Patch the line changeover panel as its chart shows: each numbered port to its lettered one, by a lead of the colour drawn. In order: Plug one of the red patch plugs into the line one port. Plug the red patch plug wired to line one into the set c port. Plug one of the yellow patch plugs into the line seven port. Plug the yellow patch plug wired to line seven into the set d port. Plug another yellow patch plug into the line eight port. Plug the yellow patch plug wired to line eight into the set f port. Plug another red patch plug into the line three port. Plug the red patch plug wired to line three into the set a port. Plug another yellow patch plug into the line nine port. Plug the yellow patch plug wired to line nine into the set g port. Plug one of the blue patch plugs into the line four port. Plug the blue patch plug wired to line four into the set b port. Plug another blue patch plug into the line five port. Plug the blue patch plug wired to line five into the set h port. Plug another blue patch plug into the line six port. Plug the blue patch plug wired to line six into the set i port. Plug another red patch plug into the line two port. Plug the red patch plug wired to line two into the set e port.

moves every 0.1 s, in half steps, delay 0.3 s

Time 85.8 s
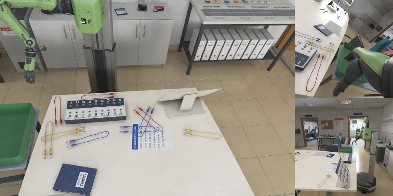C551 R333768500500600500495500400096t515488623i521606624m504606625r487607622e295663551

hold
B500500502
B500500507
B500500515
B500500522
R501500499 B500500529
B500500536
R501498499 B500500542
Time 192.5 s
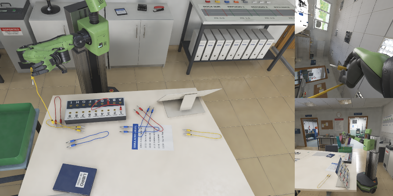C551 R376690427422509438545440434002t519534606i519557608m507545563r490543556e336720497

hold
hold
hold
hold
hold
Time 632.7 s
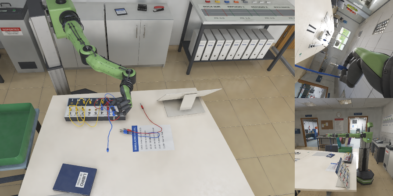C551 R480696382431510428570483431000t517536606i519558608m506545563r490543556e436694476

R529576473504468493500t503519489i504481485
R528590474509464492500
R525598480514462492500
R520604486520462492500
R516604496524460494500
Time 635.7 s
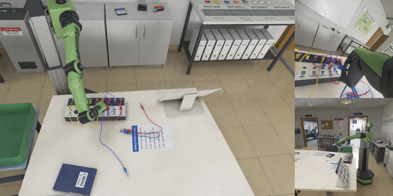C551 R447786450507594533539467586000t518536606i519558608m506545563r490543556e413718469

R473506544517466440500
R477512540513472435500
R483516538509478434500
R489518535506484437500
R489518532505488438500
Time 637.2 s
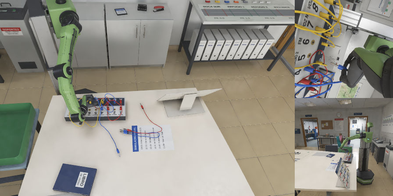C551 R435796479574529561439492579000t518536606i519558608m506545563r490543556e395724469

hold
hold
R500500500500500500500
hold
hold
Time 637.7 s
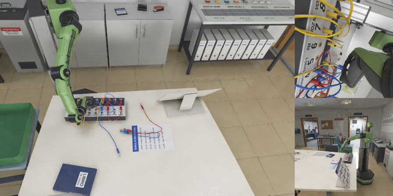C551 R435801479580530553447493584000t518536606i519558608m506545563r490543556e392729471

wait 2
R499512499499506499500
R496524498497512497500
R492534497496516496500
R492538497496518496500
R496534498497518497500
R500526500499512499500
R500514500499506501500
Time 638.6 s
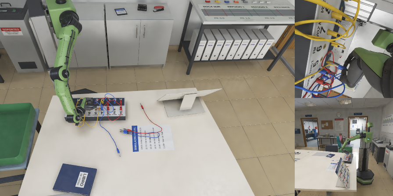C551 R434806478584529546453495588000t518536606i519558608m506545563r490543556e389733472

hold
R500500500500500500500
hold
R499500501
R500502503499500501500
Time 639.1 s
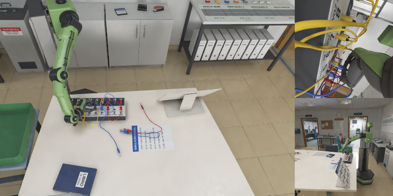C551 R434811477588529537462497593000t518536606i519558608m506545563r490543556e386737475

R500504506
R500506503499502501500t503521487i504480487
R499508501499504501500
R500508500
R500508500500504500500
hold
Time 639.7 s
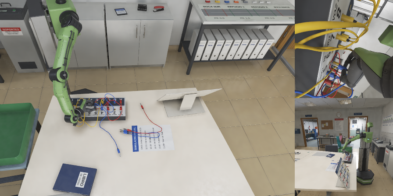C551 R434812478588530536463497593000t518536606i519558608m506545563r490543556e385737475

hold
hold
R499502501500502500500
R499506501500504500500
R499512501500506500500
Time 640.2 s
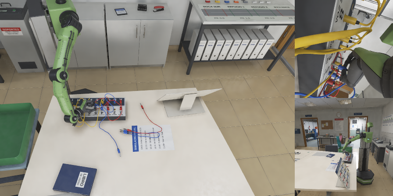C551 R434814478589530534465498594000t518536606i518558608m506545563r490543556e385739476

R499514501500508500500
R500518500500510500500
R500520500500510500500
R500520500500510500500
R500522500500510503500
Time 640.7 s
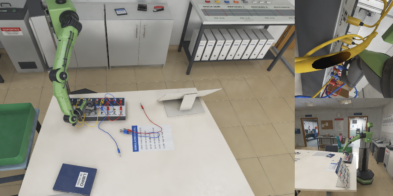C551 R434816478591529530469497595000t517536606i518558608m506545563r490543556e384741477

R500522500501510501500
R500518500500508500500
R500516500
R500516500499506501500
hold
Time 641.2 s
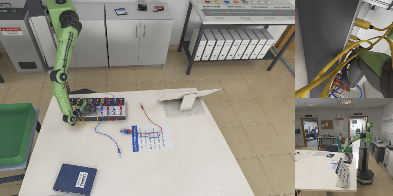C551 R434820478593529523477496597000t515536606i518558609m506545563r490543556e383746480

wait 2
R500510500499502499500t507520487
Rt506514492i503486490m500500502r500499502
R500508500t505502498i501498496m500499507r500497506
R500506500500502497500t504492501i499507499m500499508r500499507
R500504500500500497500t504491502i498508499m500500506r500499506
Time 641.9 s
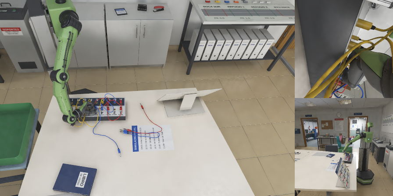C551 R434821478593530522478496598000t513537606i518558609m506545563r490543556e383746481

Rt503490503i499508501m500500505r500499505
R497496503t501496500i499506500m500500502
R496492501502498496500m500500502
R490478498504494496500m500500501
R482460495509488495500
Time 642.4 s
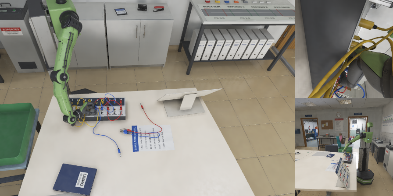C551 R434822477593531522478496598012t517528607i517566607m506544572r490541564e383746481

R473438492512478492500i500498500
R466420488514474492500i500497500
R464416488513474493500
R468422489510474493500
R475438491506476497500
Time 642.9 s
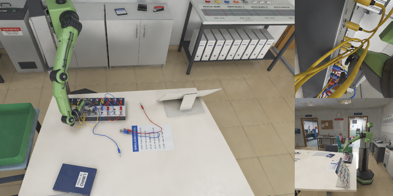C551 R430813477591525532469492595015t518527606i517569607m506543574r490540566e383743479

R483458494501482499500
R492476497500490500500
hold
hold
hold
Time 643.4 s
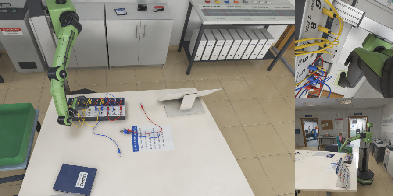C551 R422795474583520553449487585014t518527606i517567607m506543574r490540566e385732473

R523492492496494504500
R549482482490488512500
R580470474487484524500
R598460473485482536500
R594458478486486552500
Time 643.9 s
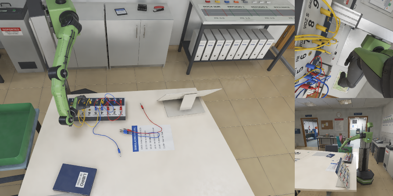C551 R425793473579523556445487583014t518527606i517567607m506543574r490540566e387731472

R578462484488496563500
R560470488491508566500
R543478490492516565500
R533484491492522565500
R529488492492526565500
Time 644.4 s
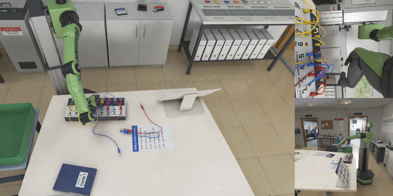C551 R447785467553560559445471579014t518527606i517567607m506543574r490540566e409718469

R526488492494532563500
R523488492495534562500
R523486492495538559500
R526486492495540556500
R526486492495542556500
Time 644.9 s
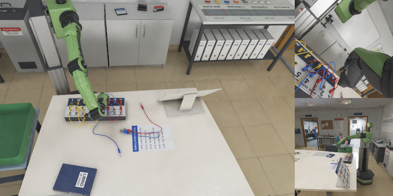C551 R454782464519587546490455589014t518527606i517567607m506543574r490540566e418714470

R529486492498544557500
R531482493500548552500
R531482493501548551500
R530484494501546545500
R528484495503540538500
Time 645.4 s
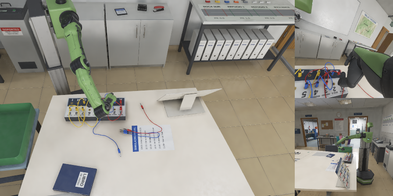C551 R460778462487590542546468583014t518527606i517567607m506543574r490540566e422712471

R523486495503532530500
R517492498502524520500
R509496497501512510500
hold
R500500500
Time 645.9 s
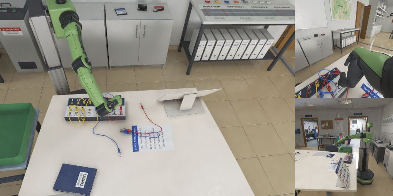C551 R467774460472581552581490558014t518527606i517567607m506543574r490540566e425711472

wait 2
B505500496
B513500488
B523500478
R504500502 B532499470
R503500500 B541499462
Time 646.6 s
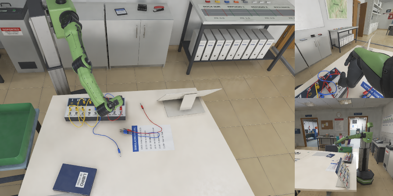C551 R468773460472580553583492555014t518527606i517567607m506543574r490540566e425711472

B548498456
B554497450
R500502500 B560497446
B564497444
B567496440
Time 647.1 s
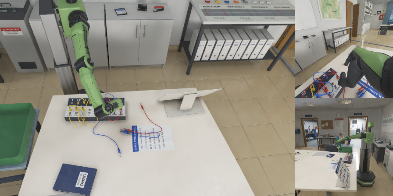C551 R470773455479580556589492545014t518527606i517567607m506543574r490540566e429711472

B568496437
R499500499 B568496439
B567496441
B564496443
B560497446
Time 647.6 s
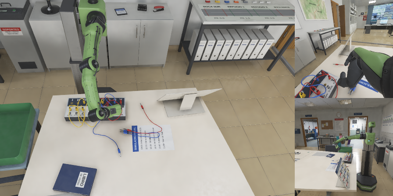C551 R472773445492580560597492524014t518527606i517567607m506543574r490540566e436711470

B555497452
R500500500 B548498457
B541498464
B533499471
B524499479
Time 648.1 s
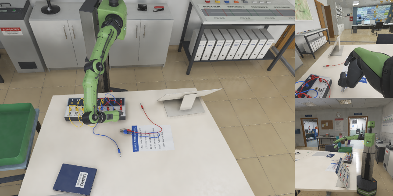C551 R473773434505580560600492503014t518527606i517567607m506543574r490540566e443711467

R499498501 B514499487
R499498501
hold
hold
hold
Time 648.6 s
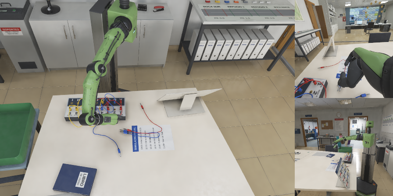C551 R473773429511580559599492492014t518527606i517567607m506543574r490540566e446711465

hold
B500500500
R500504500
R499516501e500518500
R500528500e500528500
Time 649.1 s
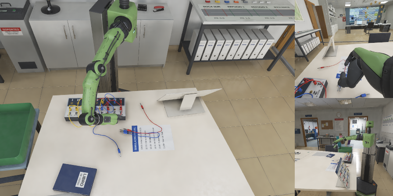C551 R473773430511580559599492493014t518527606i517567607m506543574r490540566e446711465

R500530500e500528500
R500516500e500518500
hold
hold
R501500501
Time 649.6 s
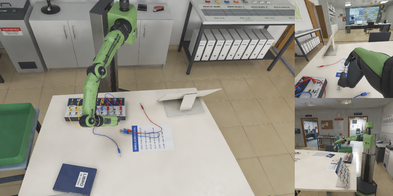C551 R473778430511580559599492493014t518527606i517567607m506543574r490540566e446716465

hold
hold
R503514497500508503500
R507536493498518507500
R512562486495530510500
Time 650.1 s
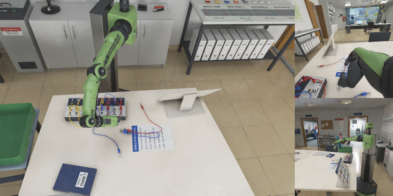C551 R473779430511580559599492493014t518527606i517567607m506543574r490540566e446717465

R518584478495544513500
R519596474495554515500
R518600472495558515500
R516596471494560514500
R516588471494560514500
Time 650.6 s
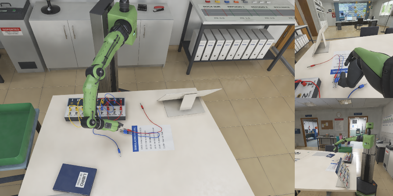C551 R476792427518582555596499471014t518527606i517567607m506543574r490540566e443720467

R516580471493562512500
R515572472493562510500
R514562471493562507500
R512552472491564505500
R511540473491564505500
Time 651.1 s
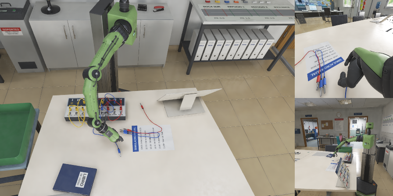C551 R481817419533587538565508425013t518527606i517567607m506543574r490540566e437727471

R511530476490564501500
R511520479489562500500
R508514482487562498500
R505504485487564495500
R502498490486566494500
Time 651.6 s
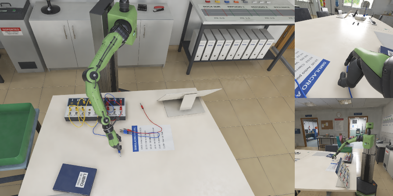C551 R485830411543590509511504401013t518527606i517567607m506543574r490540566e435734475

R497492500486566494500
R494488508486564494500
R488484517486564491500
R484486529486566491500
R479490539489562494500
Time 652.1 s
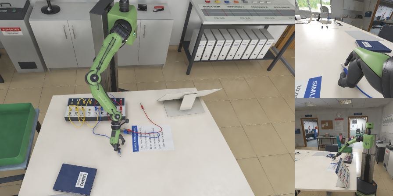C551 R486830406541587472452494412013t518527606i517567607m506543574r490540566e436743479

R477494546490554495500
R480496543493542498500
R483498535496530501500
R489500521497518500500
hold
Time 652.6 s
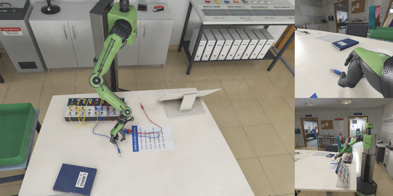C551 R480827414522579443412492454013t518527606i517567607m506543574r490540566e439753484

R499500501
hold
R500500500
R502506490503498500500
R506516478504498499500
R510524466506496497500
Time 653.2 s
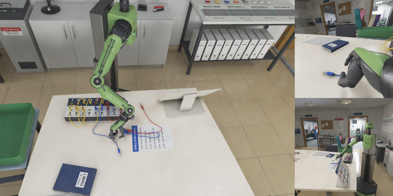C551 R477827419513578439406491468013t518527606i517567607m506543574r490540566e440756486

R511528459506496497500
R510526461506498497500
R508520468506500497500
R506516475504500499500
R505514479504500499500
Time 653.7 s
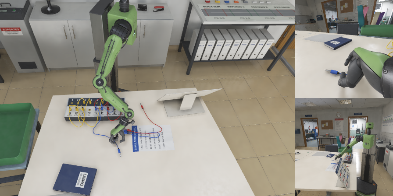C551 R479832412516580442406494466013t518527606i517567607m506543574r490540566e445759486

R503516483503500497500
R505518487503500497500
R503518492504500499500
R502520496504500499500
R501514499503500497500
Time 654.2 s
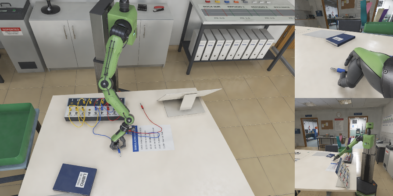C551 R481837405518582446406497465013t518527606i517567607m506543574r490540566e454762486

hold
hold
Rt499502500i500498500
Rt500504499i501495499m500500497r500500497
Rt500506498i501494498
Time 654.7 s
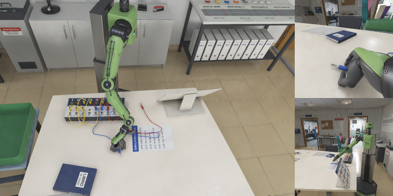C551 R482841404519583448406500465013t518527606i517567607m506543574r490540566e458763486

Ri501495498m500500497r500500497
Rt500503499m500500497r500500497
Rt500502500i500498500m500500497
Rm500500497r500500497
Rm500500497r500500497
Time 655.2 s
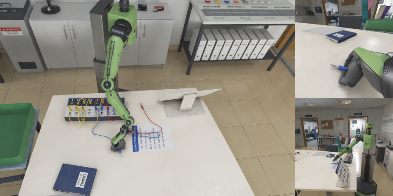C551 R482841404519584448406500465005t518532604i518562606m506543571r490540563e458763486

R500500500t500501501i500499501m500500497
Rr500501498
Rt500500501i500500501m500500501r500501501
Rt500496501i500504501m500500505r500500504
Rt500494503i499506501m500500508r500499506
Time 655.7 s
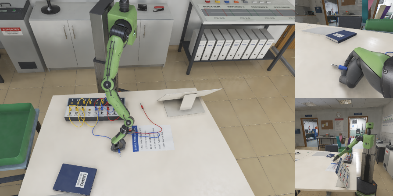C551 R482841404519584448406500465003t518534605i518560606m506543566r490540559e458763486

Rt499494501i499506501r500500504
Rt499494501i499505501m500500504r500501504
Ri499503500r500500504
Rt499496500
Rr500500503
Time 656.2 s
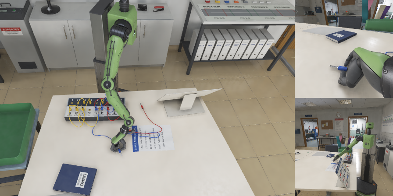C551 R482841404519583448406500465010t518529606i518566608m506543573r490540564e458763486

Rr500500501
Rt500503499i501497499m500500499r500500499
Rt500508498i501493497m500500497r500500497
R497500500t501512497i502489496
R499486501496500501500t500499501i500502501m500500502r500500501
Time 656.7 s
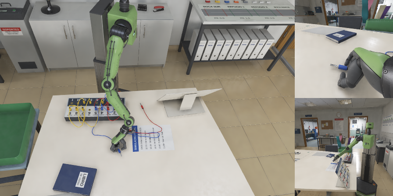C551 R482841404519584448406500465015t517525606i517568608m506543574r490540567e458763486

R498470504493500504500i499505503m500500502
R492460518491500505500t499493502i498507503m500500502
R486460538490500504500i499502501m500501501
R482462548490498504500t500499500
R480468549491498503500r500500499
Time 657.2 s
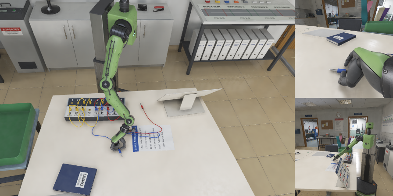C551 R482837404517582446406497465010t518529606i518565607m506543574r490540566e455762486

R485476542493498501500
R489482532
R492490518497500500500
R497496506
hold
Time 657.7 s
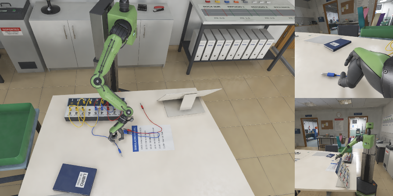C551 R477828416516578440407492464013t517527606i517567608m506544574r490540566e441756485

hold
R506510489503492500500
R511518476507486499500
R514522468507484499500
R515524464507486499500
R515522467507490499500
